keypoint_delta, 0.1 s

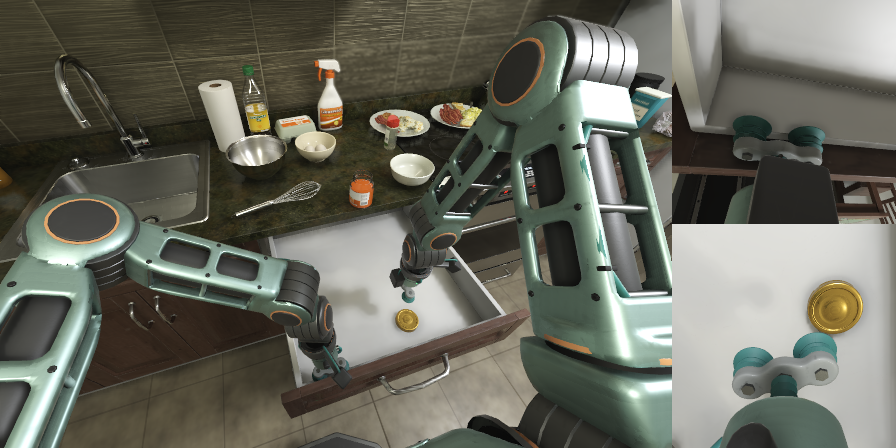R 175 612 373, -1 99 14, 27 13 -95, 40. L -9 625 179, 20 96 -18, 94 -14 31, 40. Camera 704, 0 71 70, 100 0 0

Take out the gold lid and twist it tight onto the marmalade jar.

R507523494501509473503496472 L500500500500500500500500500
